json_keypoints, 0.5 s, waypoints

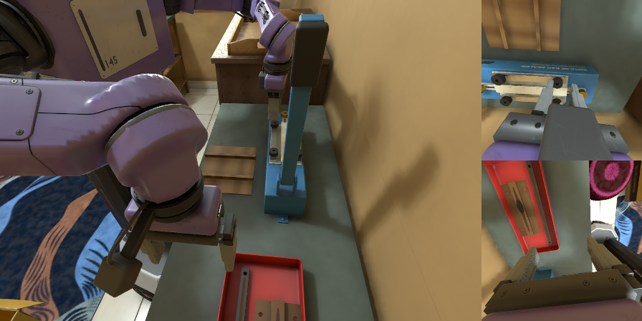R 482 -328 196, 0 0 -100, -96 -29 0, 94. L 444 167 131, 0 0 -100, -16 99 0, 33. Base. Camera 624 -451 524, -32 67 -67, 91 40 -4
{"right": {"points": [482.2, -328.0, 315.8, 536.5, -311.5, 195.7, 427.4, -344.6, 195.9]}, "left": {"points": [443.2, 166.6, 251.1, 439.4, 192.8, 131.1, 448.0, 140.3, 131.2]}, "base": [0.0, 0.0, 0.000]}

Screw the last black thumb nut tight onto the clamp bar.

{"right": {"points": [481.8, -327.7, 316.0, 536.2, -311.3, 195.9, 427.1, -344.3, 196.1]}, "left": {"points": [406.4, 233.9, 279.1, 363.8, 253.3, 159.2, 448.8, 215.0, 159.0]}}
